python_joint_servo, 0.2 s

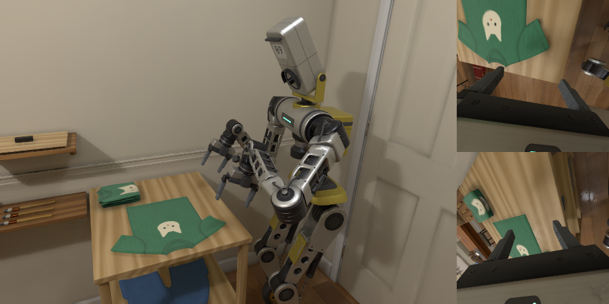R joints 3 11 -10 140 7 -111 105, 374 -197 919, 50 2 -87, -87 -3 -50, 77. L joints 57 39 -76 136 44 -103 -1, 347 112 916, 37 1 -93, -93 -3 -37, 110. Torso joints 431. Base. Camera 587 1066 1488, -21 -91 -36, -98 21 2
right.servo_j([0.049, 0.196, -0.177, 2.446, 0.118, -1.938, 1.829])
right.gripper.move(0.077)
left.servo_j([0.997, 0.673, -1.329, 2.371, 0.771, -1.793, -0.026])
left.gripper.move(0.110)
torso.move(0.431)
base.move(0.000, 0.000, 0.000)

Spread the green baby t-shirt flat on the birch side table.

right.servo_j([0.045, 0.198, -0.173, 2.449, 0.121, -1.936, 1.828])
left.servo_j([0.997, 0.672, -1.329, 2.371, 0.771, -1.794, -0.025])
base.move(0.003, 0.000, 0.076)
